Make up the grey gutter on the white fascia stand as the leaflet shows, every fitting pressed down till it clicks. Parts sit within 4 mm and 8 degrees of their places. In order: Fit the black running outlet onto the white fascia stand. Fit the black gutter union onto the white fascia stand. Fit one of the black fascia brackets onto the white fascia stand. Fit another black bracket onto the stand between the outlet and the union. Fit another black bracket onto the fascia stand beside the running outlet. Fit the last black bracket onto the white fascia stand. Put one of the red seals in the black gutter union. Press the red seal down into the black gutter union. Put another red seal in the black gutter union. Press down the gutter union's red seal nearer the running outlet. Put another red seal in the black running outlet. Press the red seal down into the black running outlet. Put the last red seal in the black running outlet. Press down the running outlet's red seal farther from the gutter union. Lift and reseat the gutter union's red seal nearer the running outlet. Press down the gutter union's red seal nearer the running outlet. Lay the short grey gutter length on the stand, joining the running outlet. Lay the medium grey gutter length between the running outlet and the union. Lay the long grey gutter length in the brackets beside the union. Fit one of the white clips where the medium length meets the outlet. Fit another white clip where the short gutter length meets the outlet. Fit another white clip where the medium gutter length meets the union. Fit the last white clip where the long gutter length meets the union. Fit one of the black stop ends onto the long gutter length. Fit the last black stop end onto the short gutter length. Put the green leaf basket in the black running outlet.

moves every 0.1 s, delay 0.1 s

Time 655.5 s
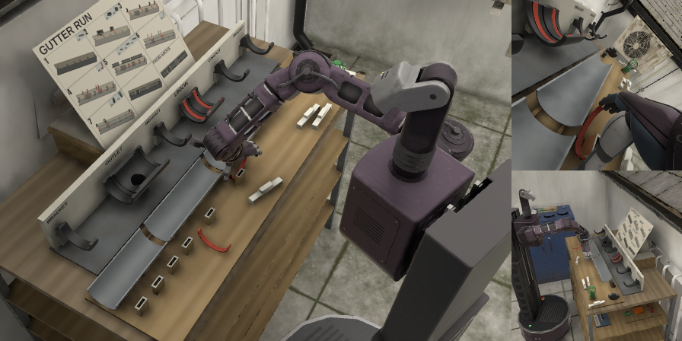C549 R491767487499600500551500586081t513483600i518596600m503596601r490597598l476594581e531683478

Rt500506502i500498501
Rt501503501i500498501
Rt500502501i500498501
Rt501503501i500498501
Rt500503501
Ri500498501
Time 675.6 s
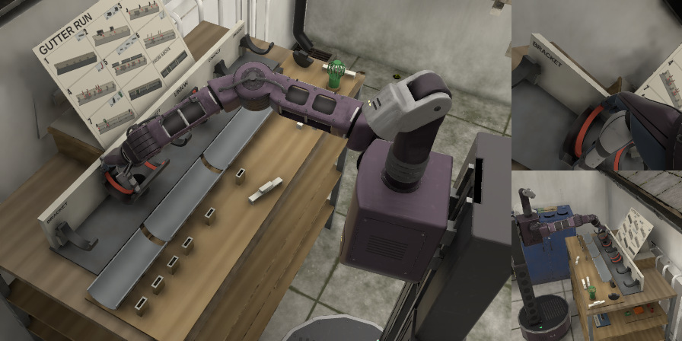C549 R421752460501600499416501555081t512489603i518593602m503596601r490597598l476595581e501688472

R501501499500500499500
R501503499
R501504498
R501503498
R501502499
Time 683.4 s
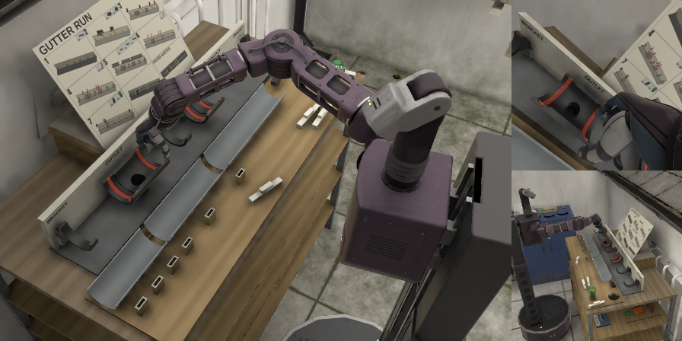C549 R442744481514598488414519548034t513506604i513570605m505536562r492534555l482533550e521682498

R519502546504500504500
R519503546503500504500
R519503546503500504500
R519503546504499504500e527504516
R519504546504499504500
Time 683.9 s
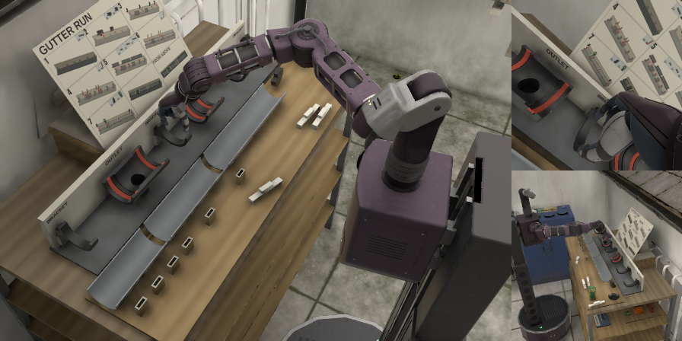C549 R451745504508599493413510549032t513508604i513570605m505536562r492534555l482533550e534685507

R518505544503500504500
R517506543503500504500
R514507536503500503500
R510508525502500502500
R506506512
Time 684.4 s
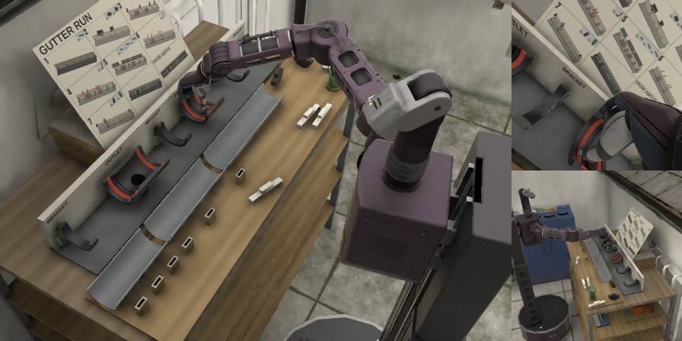C549 R460749528501600499413501548032t513508604i513570605m505536562r492534555l482533550e546688513

R503502504
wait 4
R500499498
hold
hold
R500503498501500502500
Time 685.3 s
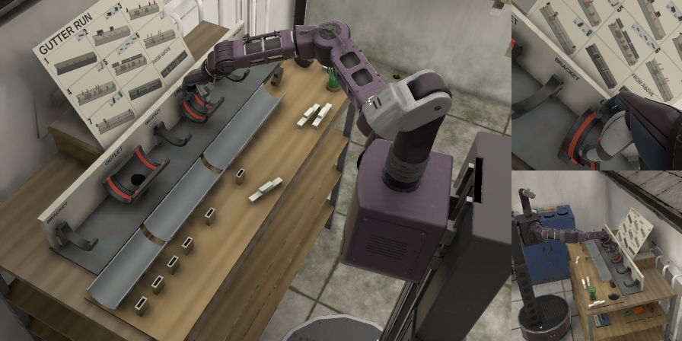C549 R461750532500600500412500548032t513508604i513570605m505536562r492534555l482533550e547690514

R500507498502499503500
R501510499
R501509499
R500507499
R500505499
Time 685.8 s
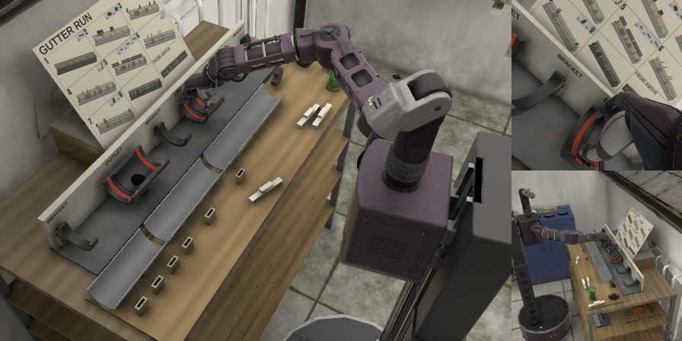C549 R461754532498600501412497548032t513508604i513570605m505536562r492534555l482533550e547692514

hold
hold
hold
Rt500495500i500506500
hold
hold
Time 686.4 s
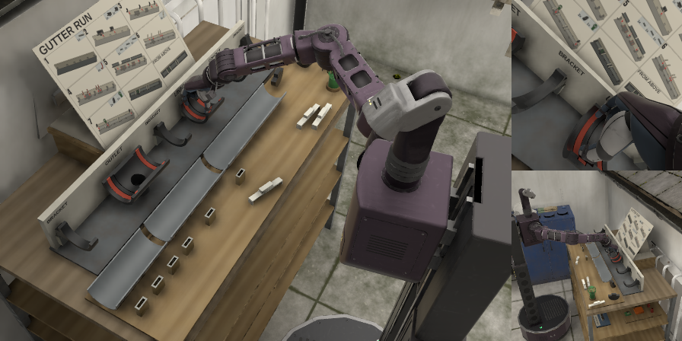C549 R461756532498600501412497548036t513506604i513573605m505536562r492534555l482533550e547692514

hold
hold
Rt500497500i499502500
hold
Rt500496500i499503500
hold
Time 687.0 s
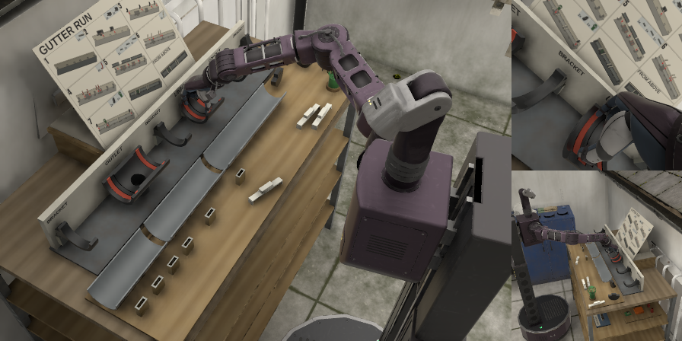C549 R461756532498600501412497548038t513505605i512574606m505536562r492534555l482533550e547692514

hold
Rt500496500i500504500
hold
Rt500495499i500505499
R501498498t500497499i500503499
R501497498t500503500i500497500m500500499
R500496499t500509500i500490500m500500497r500500497l501500498
R500497499t500507500i500493500
Rt500496500i500505500m500500501r500500501l500500501
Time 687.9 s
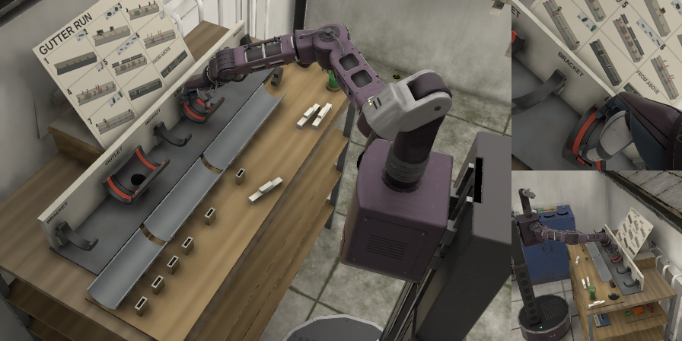C549 R461755532498600501412497548030t513510605i513568606m505536560r492534554l482533549e547692514

Rr500500502
hold
hold
R501501499t500495500i500505500
R501502499t500494500e499497499
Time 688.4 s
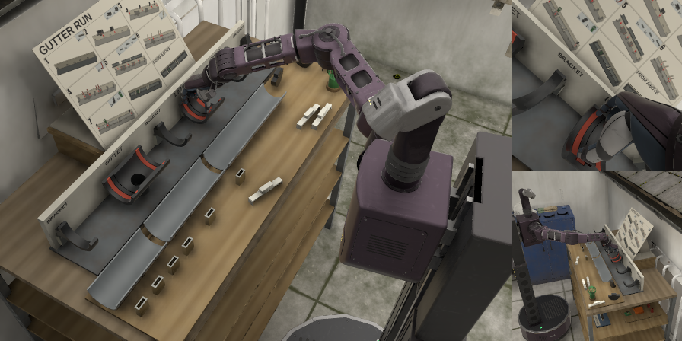C549 R461755532498600501412497548039t513504605i513575606m505536562r492534555l482533550e547692514

R501502499t500493499i500506499e499499500
R500502499t500491499i500507499e499501500
Rt500490498i500508498
Rt500489498i500510498
R500499498t499488498i499511497
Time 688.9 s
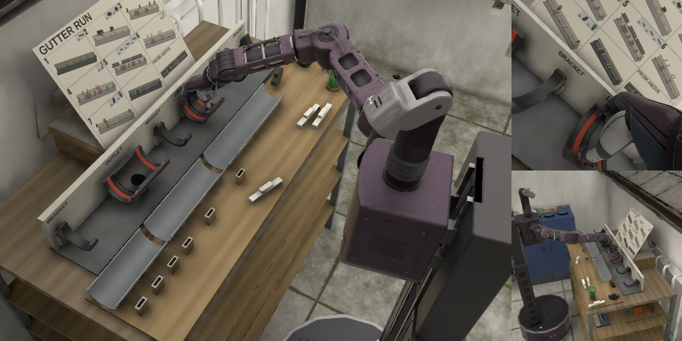C549 R461755532498600501412497548038t513505605i513574606m505536562r492534555l482533550e547691514

R501498498t499487498i499512497
R501497498t499486498i499514497
R501497499t500485498i500515498
Rt500484497i500516497
R500498499t500483497i500516497
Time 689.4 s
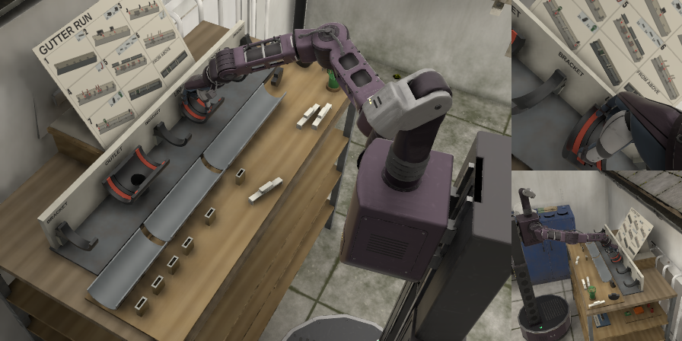C549 R461755532498600501412497548038t513505605i513574606m505536562r492534555l482533550e547691514

Rt499482496i499517496
Rt499481496i499518496
Rt499478495i499521495
Rt500477494i500522494
R501498499t500476493i500524493
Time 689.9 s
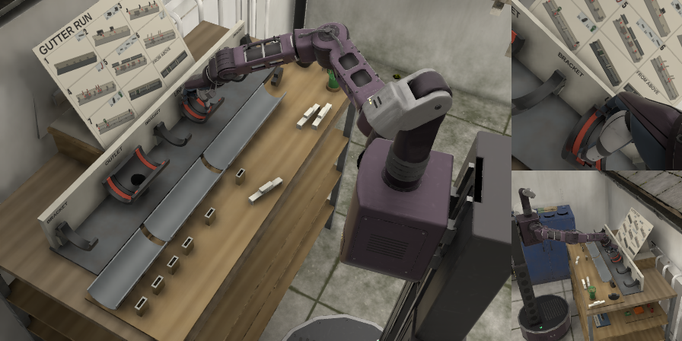C549 R461755532498600501412497548039t512504606i513574607m505536562r492534555l482533550e547691514

R501495499t500489497i500511497
R501493498t500502500i500499499m500500498r500500499l501500498
R500491498t500510500i500490499m500500497r500500497
R500489499t500512500i500488499
R500486499t501511500m500500497l501500498
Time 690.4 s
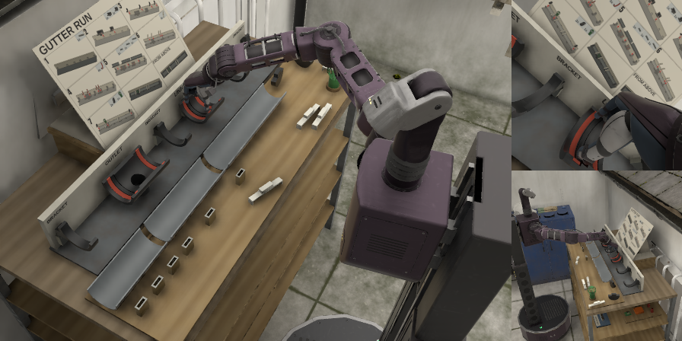C549 R461752531498600501412497548030t513509606i513567608m505536560r492534553l482533548e547690514

R501485499t500486499i500517498m500500503r500500502l500500502
R501485498r500500502l500500502
R501486498
R500489499r500500501
R500492499
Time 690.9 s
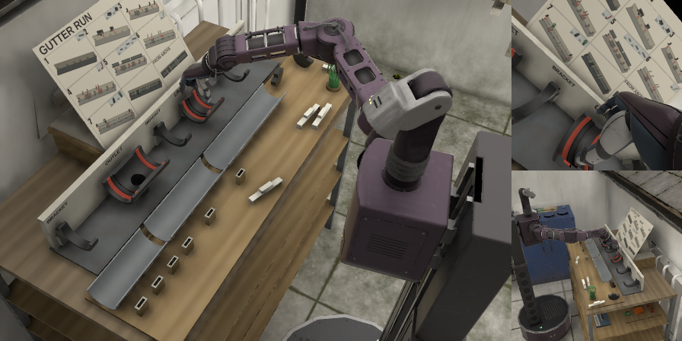C549 R461744531498600501412497548048t512498605i513581605m505536562r492534555l482533550e549688514

R500495499
R501497499
hold
hold
R500501498t500503500i500497500
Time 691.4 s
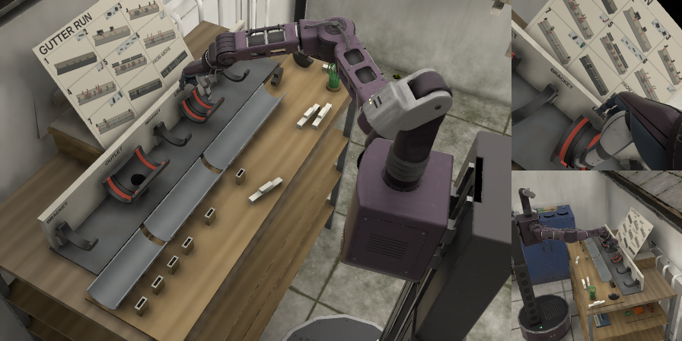C549 R461743532498600501412497548049t513497605i513581605m505536562r492533555l482533550e549687514

R501503497t500507500i500494500
R501507498t500506501i500494501m500500499
R501510499t500503500i500497500m500501500
R500511499t500502500i500497500
R500512498t500501499m500500501
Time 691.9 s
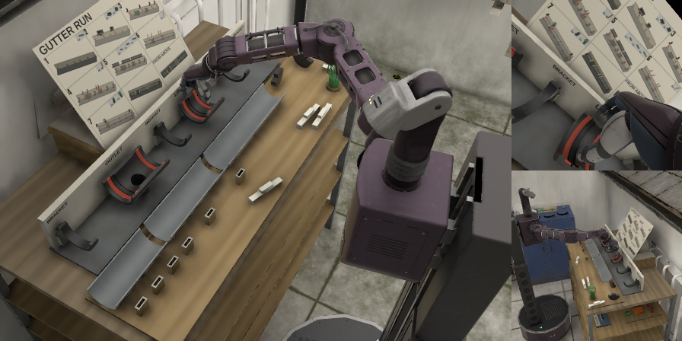C549 R461747531498600501412497548040t513503605i513575606m505537562r492533555l482533550e549688514

R500511498t500502499i500497499
R501510499t500502500i500497500e498500499
R501509499t500501500i500499500e498500499
R500508499t500509500i500492500m500500498r500500499l500500499
R500508499t500503500i499499500m500500499r500500501l500500501
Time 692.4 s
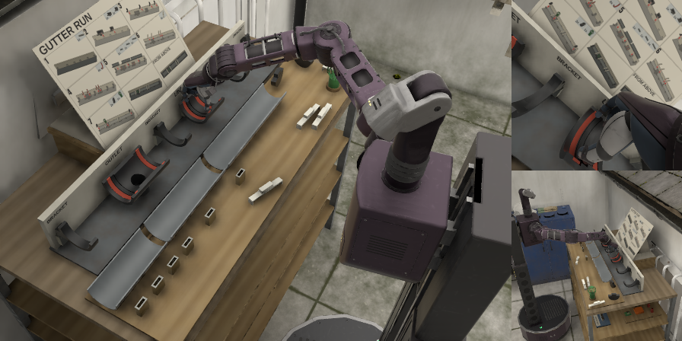C549 R461753531498600501412497548035t513506605i513571606m505536563r492533555l482533550e547690514

R500508499t500506500i500493500r500501500l500500499
R501507498t500498500i500503500m500500501r500500501l500500501
R501505498
R501503499
hold
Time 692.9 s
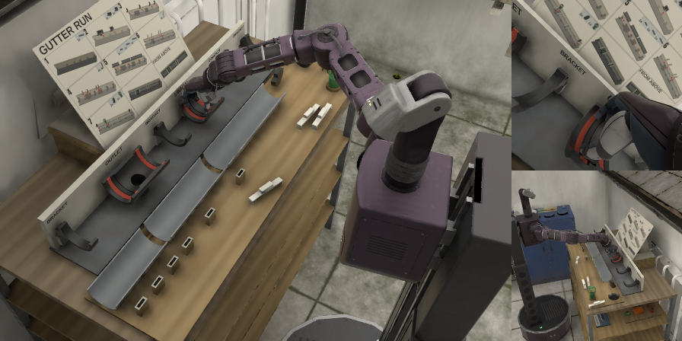C549 R461757531498600501412497548031t513509605i513569605m505536562r492534556l482533550e546692514

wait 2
Rt500492500i500508500
hold
Ri500506500
Rt500494499
Rt500493499i500506499
Rt500492499
Rt500491499i499507499
Rt500490499i499508499
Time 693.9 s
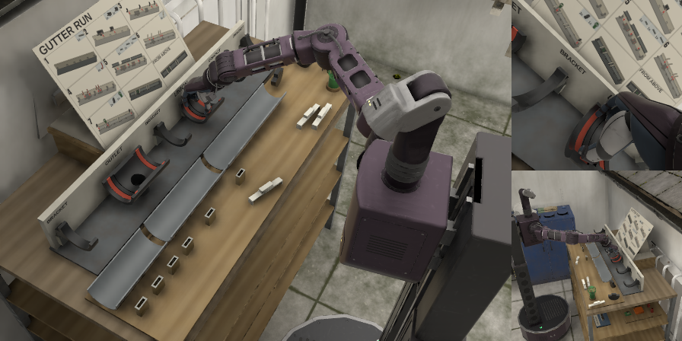C549 R461757531498600501412497548036t513506605i513573606m505537563r492533556l482533550e546692514

Rt500489499i499509499
Rt500488499i500510499
Rt500487498i500511498
Rt500486498i500512498
Rt500485498
Rt500485497i500514497
Rt500484497i499514497
Rt500483497i499515497
Rt500482497i499516497
Rt500481496i500517496
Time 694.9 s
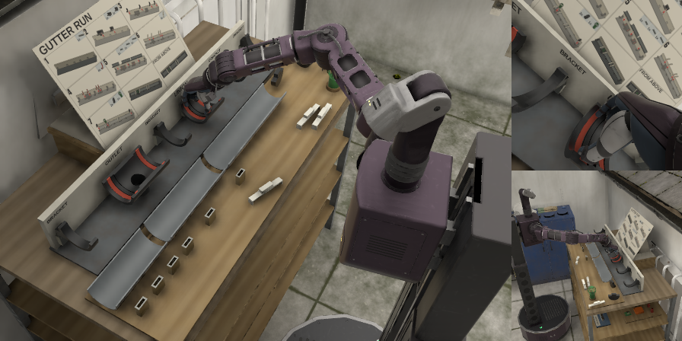C549 R461757531498600501412498548037t513505605i513573606m505537563r492533556l482533550e546692514

Rt500480495i500518496
R501498499t500479495
R501496498i499519496
R501495498t500479495i499520496
R501495499t500481495i499520495
R501495499t501483496i499520495
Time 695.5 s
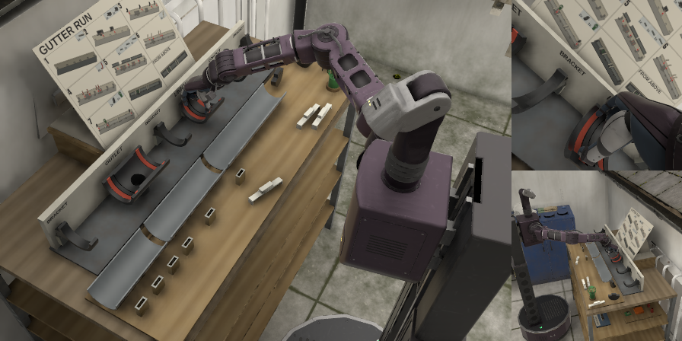C549 R461756531498600501412498548037t513506605i513574606m505537563r492533556l482533550e547691514

Rt501485496i499521495
R500498499
Rt501484497i500520494
Ri500520494
Rt499495501i500506499l500500499
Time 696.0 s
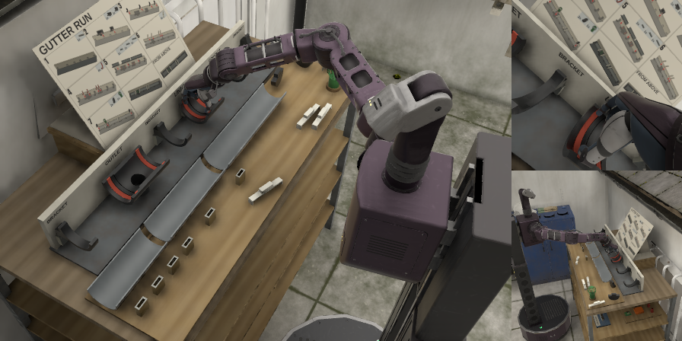C549 R461755531498600501412498548037t514507603i513576606m505537563r492533556l482533550e547691514

Rt499503501i500495500m500500498r500500498l500500498
Rt499509501i500489500m500500497l501500498
Rr500500497l501500498
R501499499t500510499i500490499m500500497l501501498
R501497499t500499500i500497500m500500502r500500502l500500502
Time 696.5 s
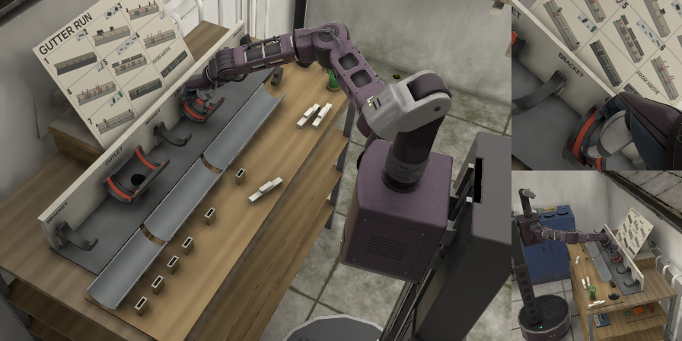C549 R461755531498600501412497548025t513514605i513566606m505537560r492533553l482533548e547691514

R501495498t500501500i500495500m500500503
R500494499t500499500i500498500
R498494500501501501500t500506499i500493499m499500500r500501500l500500499
R497494501502501503500t500501500i500497500m500500501l501500500
R498496501502500503500t500505499i500494499m500500499l500500499
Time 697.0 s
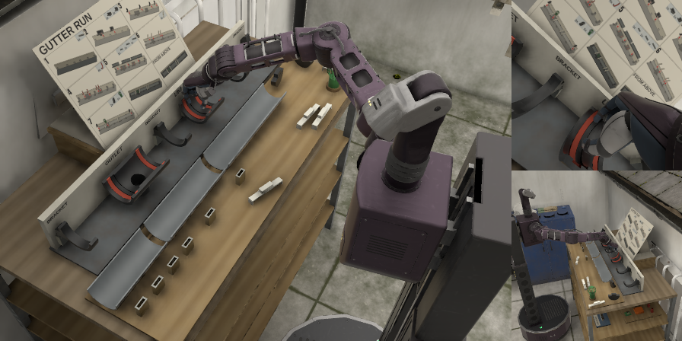C549 R460752532497600502413496548017t513518604i513559605m505536562r492534555l482533549e547690514

R500498500t500500501i500502500m500500501r500500501l500500501
hold
Rt500493501i500509501
R500497499t500482500i500519500
R500495499t500472498i500525499
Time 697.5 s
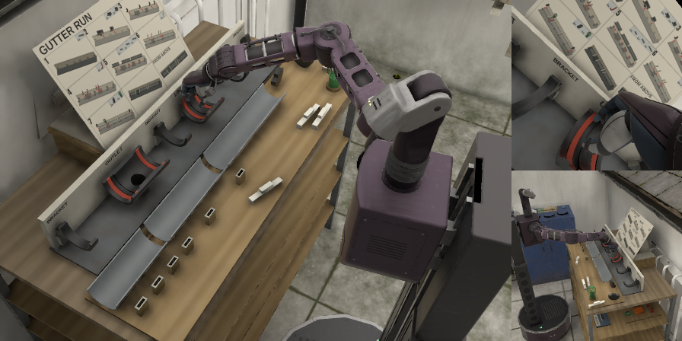C549 R460751532495600503413494548027t513512605i513567606m505536563r492534556l482533550e548690514

R501494499i500522498
R501495498
R501496498500500499500
R502498498499500498500
R502499498
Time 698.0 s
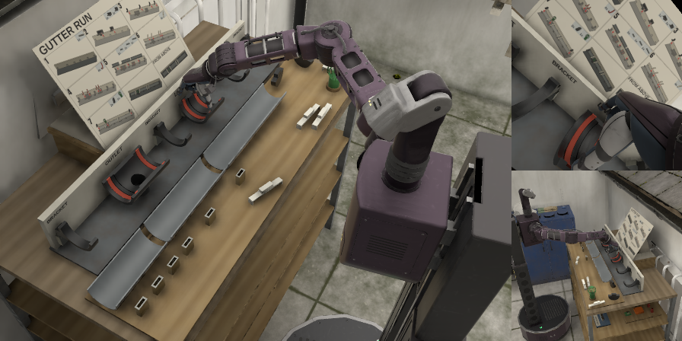C549 R460749532496600503412495548060t513490603i513589604m505536563r492534556l482533550e548690514

R502499497499500498500
R503499497499500498500
R502498498499500498500
R502499498499500498500
R502499498499500498500
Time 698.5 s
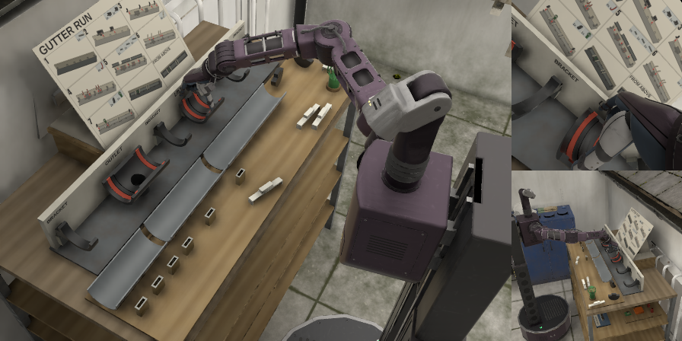C549 R461749532499600501412499548061t513489603i513589604m505536563r492534556l482533550e548689514

R503499498499500498500
R503499498499500498500
R503499498499500498500
hold
R501499498499500499500
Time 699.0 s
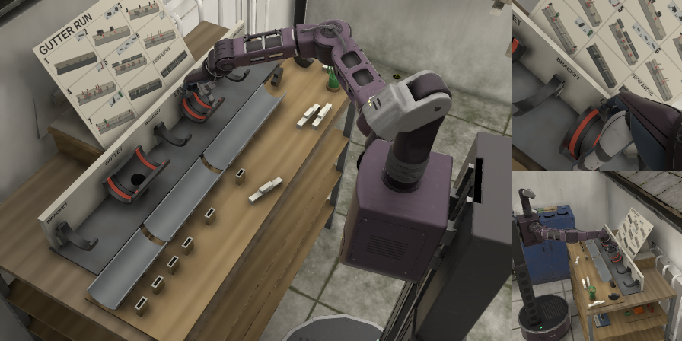C549 R462749531503600499412503548061t513489603i513589604m505536563r492534556l482533550e547689514

R502499498
R502499498500500499500
R501499498500500499500
hold
hold
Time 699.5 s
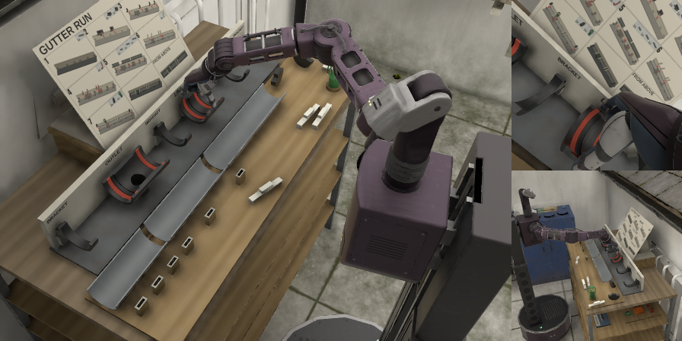C549 R463749531504600498412505548061t513489603i513589604m505536563r492534556l482533550e547689514

R501499499
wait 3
R501502498
R502505498
R502506498
R501505498
R501504498
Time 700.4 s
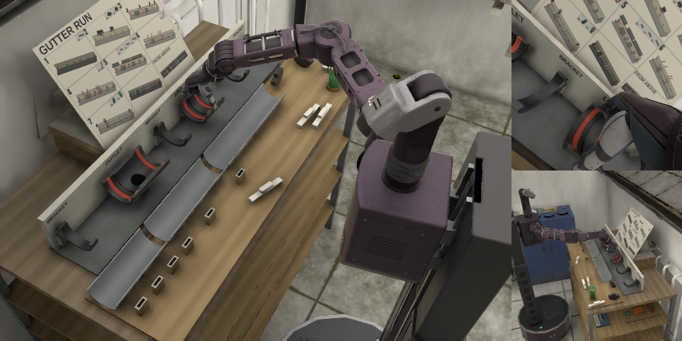C549 R463751530505600498412505548061t513489603i513589604m505536563r492534556l482533550e547690514

R501505499
R501505499
R501505499
R501505498
R501505498
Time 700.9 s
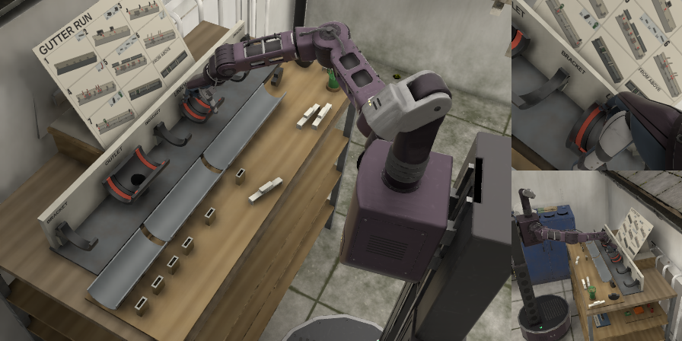C549 R464754530504600498412505548061t513489603i513589604m505536563r492534556l482533550e547691514

R501506499
R500505500
R500502499
hold
hold
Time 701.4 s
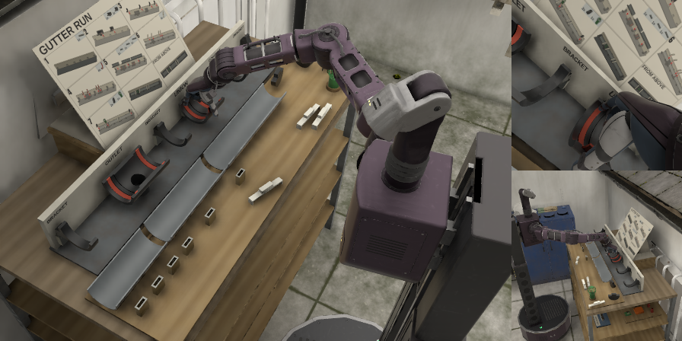C549 R464756530504600498412505548060t513489603i513589604m505536563r492534556l482533550e547692514

hold
R502497498499500499500t500509502i500495502
R503496498t500517502i500489502
R503495498499500498500t500516501
R503494497t500511500i500488500
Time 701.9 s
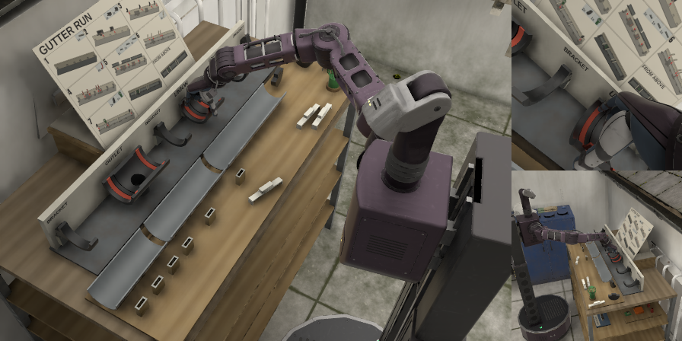C549 R465756530506600497413507548046t513500605i513581606m505536563r492534556l482533550e547691514

R502493497500500499500t500496500i500491500
R502494498499500498500i500491499
R504496497499500497500t500494500i500490500
R505497496499500497500i500489500
R506498496498500497500i500488500
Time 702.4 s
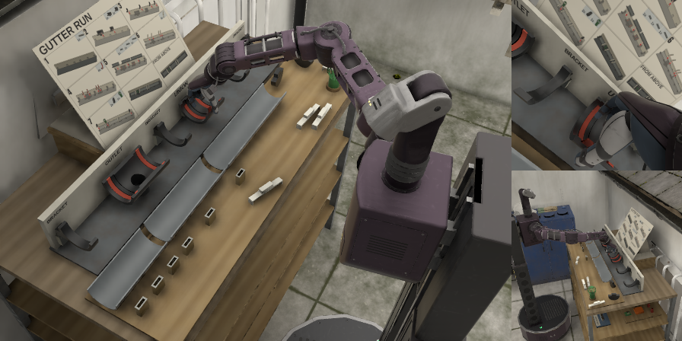C549 R466753529509599495413510548041t513498605i513567605m505536563r492534556l482533550e548690514

R506498496498500497500t500504500i500498499r500500499
R505497497t500511500i501495498m500500498r500500498l500500498
R504497497499500498500t500509500i500496500m500501500r499500500l500500499
R504498497499500498500t499510500i499498501l500500501
R503499497499500498500t500510500i499498501m500500501r500500501l500500501
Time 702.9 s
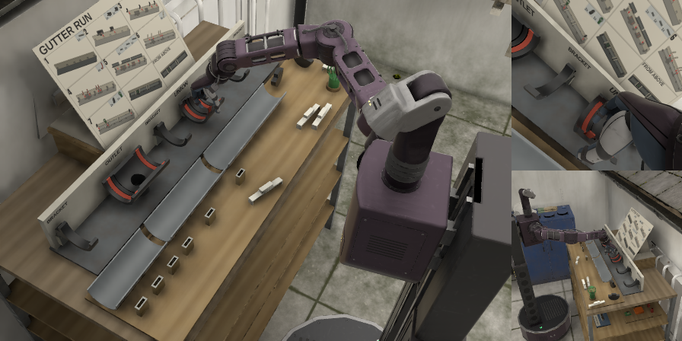C549 R469752528514599492413516548028t513506605i514557604m505537561r492534555l482533549e549689514

R503499498t500511500
R502498498500500499500t500511500
Rt500502499i500497499
R501499498t500505498i501493498m500500499r500500499l500500499
Rt500502500i500499500m501500500r500499500l501500500
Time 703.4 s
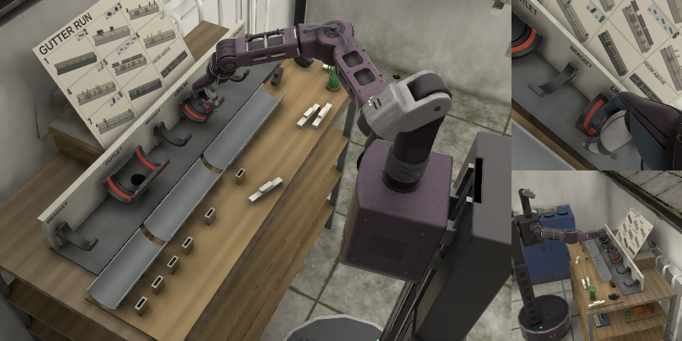C549 R470752527516598492414518547014t513519604i513554605m505537562r492534556l482533550e549689514

Rt500507499i500496499m500500499r500500499l500500499
Rt501510498i501494498m500500497r500500498l500500498
Rt500502500i500503500m500500501r500501500l500500501
Rt500500501i500502500m500500501r500500501l500500501
Rt499497502i499507502
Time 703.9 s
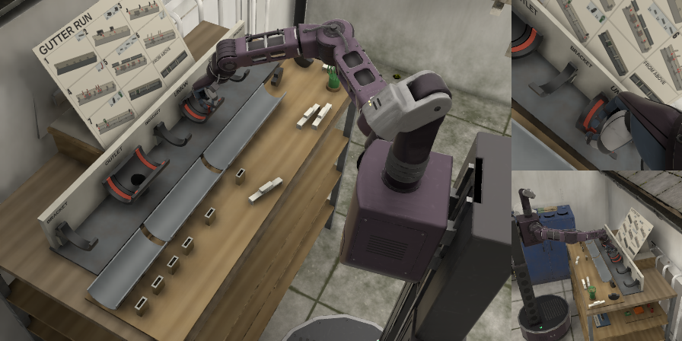C549 R470752527516598492414518547002t513527603i514548603m505536560r492534554l482533549e549689514

hold
hold
R501500499t500506500i500496500
R501500498t500507500
R501500498t500507500i500495500
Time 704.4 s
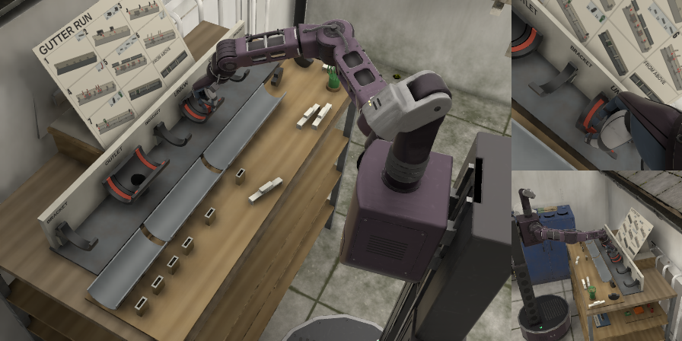C549 R470752527516598492414518547005t513527605i513553605m505537562r492534555l482533550e549689514

Rt500506499i501495500
Rt500506499i501495500
Rt500505500i501495500
Rt500499500i500495500
Rt500502499i500498499
